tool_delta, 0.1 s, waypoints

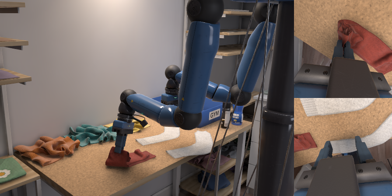R 124 473 1408, 0 100 0, 82 0 57, 58. L -111 541 1178, -17 94 -29, 45 33 83, 7. Base. Camera 615, 0 26 97, 100 -1 0

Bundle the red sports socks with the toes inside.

R500500500499500499500 L498519499517505515497 B500500500
